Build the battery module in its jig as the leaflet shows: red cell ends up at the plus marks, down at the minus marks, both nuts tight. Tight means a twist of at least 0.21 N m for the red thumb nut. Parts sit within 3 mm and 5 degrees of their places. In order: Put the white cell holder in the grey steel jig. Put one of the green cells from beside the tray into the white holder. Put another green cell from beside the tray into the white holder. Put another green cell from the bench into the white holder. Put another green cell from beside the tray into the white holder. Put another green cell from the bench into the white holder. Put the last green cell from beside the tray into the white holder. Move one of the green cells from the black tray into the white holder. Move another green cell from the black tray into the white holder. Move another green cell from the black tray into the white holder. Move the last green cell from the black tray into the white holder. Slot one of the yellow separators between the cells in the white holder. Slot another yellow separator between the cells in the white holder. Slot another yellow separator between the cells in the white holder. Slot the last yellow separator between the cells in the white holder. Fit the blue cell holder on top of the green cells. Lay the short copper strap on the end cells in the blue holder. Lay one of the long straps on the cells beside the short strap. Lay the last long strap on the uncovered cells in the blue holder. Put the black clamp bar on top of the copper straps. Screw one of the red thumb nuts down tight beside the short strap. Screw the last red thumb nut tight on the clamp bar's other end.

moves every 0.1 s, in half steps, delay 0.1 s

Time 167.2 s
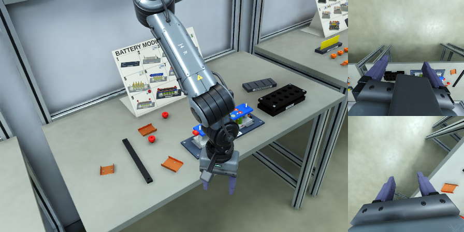C536 R516662387500600501403500526060e484546431 L624607427500600500407500465094e676484439

R410508544500488500500
R409508545500488500500
R408508543500488500500
R409510542500488500500
R409510542498488501500
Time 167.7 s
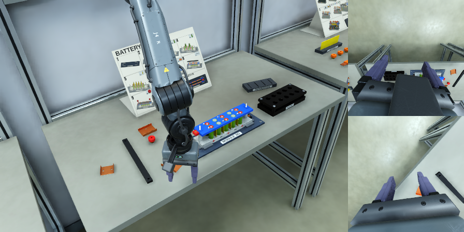C536 R491665399500600501401500514060e476534438 L624607427500600500406500465094e676484439

R409508545498488501500
R409508545500488500500
R410508544500486500500
R410510544500486500500
R408510543500488500500
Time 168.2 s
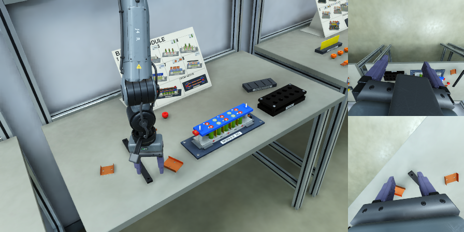C536 R466667411500600501400500502060e474529441 L624607427500600500407500465094e676484439

R409508545498488501500
R410508544498488501500
R410510544500488500500
R412510543500488500500
R416510542500488500500
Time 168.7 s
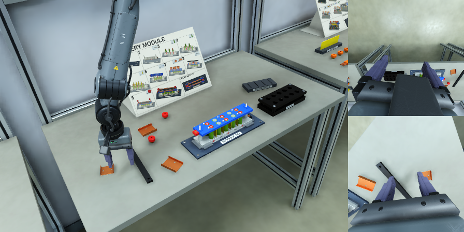C536 R440670424500600501401500490060e473533444 L624607427500600500406500465094e676484439

R432514534498490501500
R450520525498494501500
R471528514
R489530505500498500500
R498524501
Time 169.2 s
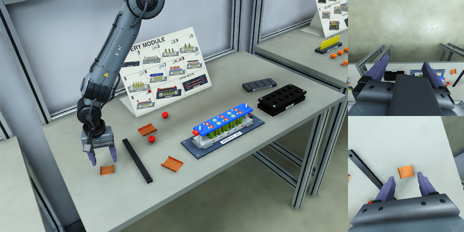C536 R426675431500600500401500483060e476546449 L624607427500600500407500465094e676484439

R498514501
R497508499
R499506498
R500504500
hold
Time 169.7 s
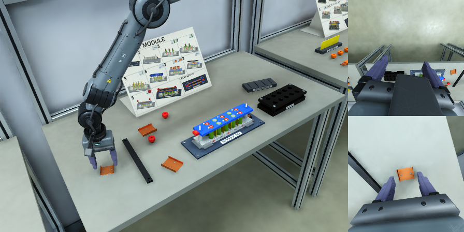C536 R426679431500600500402500483060e478553450 L624607427500600500407500465094e676484439

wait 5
R501500502
hold
R500500500
hold
hold
R500516500
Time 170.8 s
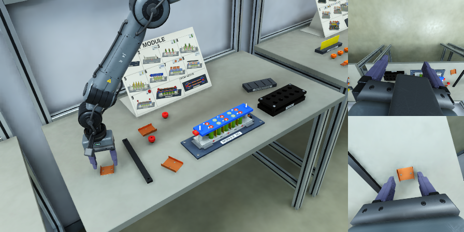C536 R425679431500600500402500483060e478553450 L624607427500600500406500465094e676484439

R502530499
R504532500
R499520498
R499508498
hold
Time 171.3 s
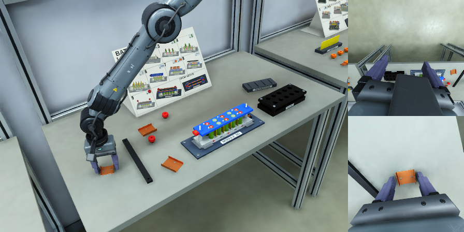C536 R426685431500600500402500483060e486566451 L624607427500600500407500465094e676484439

hold
hold
R500502500500500500460
R500502500500500500460
R501502502500500500460
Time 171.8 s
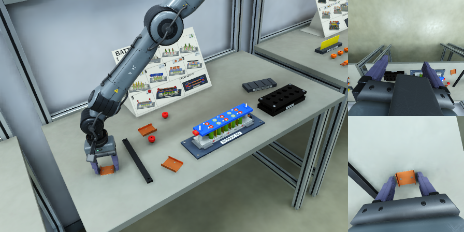C536 R426685431500600500402500483060e487567452 L624607427500600500406500465094e676484439

hold
hold
R502502499500500500460
R502502499500500500490
R501498502500500500490
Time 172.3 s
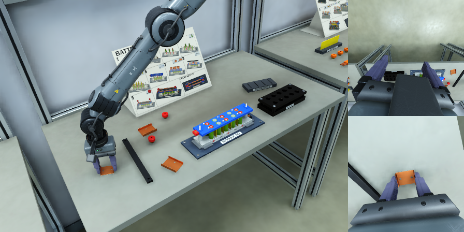C536 R425685431500600500402500483046e487567452 L624607427500600500406500465094e676484439

R502484504500502500490
R504466503
R520458504500508500500
R544462512500516500500
R569470522500524500500
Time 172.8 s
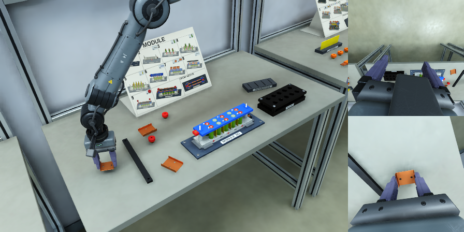C536 R427679432499600500401499486046e477550450 L624607427500600500406500465094e676484439

R587472526501530497500
R597472530501534497500
R599472534499536498500
R599474534499536498500
R597474535501534497500
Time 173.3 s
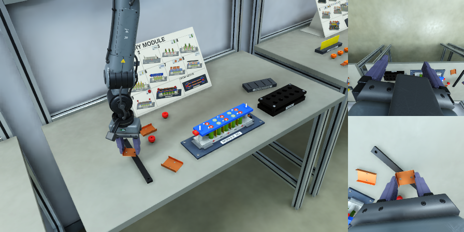C536 R451671439499600500401499515046e472528446 L624607427500600500407500465094e676484439

R596472533501534497500
R594472532501536497500
R596472533500536500500
R596474533500534500500
R596474531499534498500
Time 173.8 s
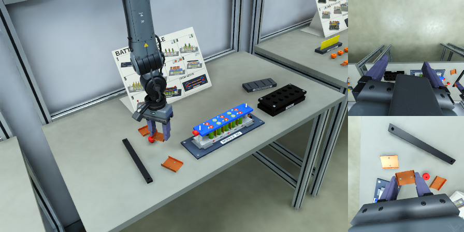C536 R477663448499600500412500548046e472517442 L624607427500600500407500465094e676484439

R593472530500534500500
R596472531502534499500
R596474531501534497500
R584478530500532500500
R572484525500526500500
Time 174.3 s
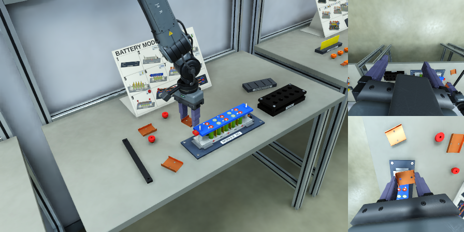C536 R504655457500600500433500574046e472516442 L624607427500600500407500465094e676484439

R552502515500518500500
R531522509500512500500
R514534506
R504538503
R497528499
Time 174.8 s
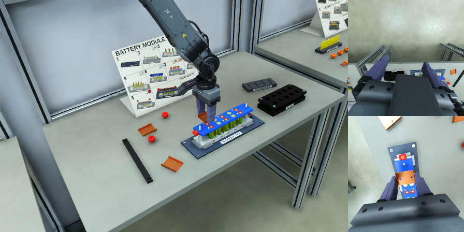C536 R517657461500600500446500584046e472525445 L624607427500600500406500465094e676484439

R499516498
R500510500
R501506502
R500504500
hold
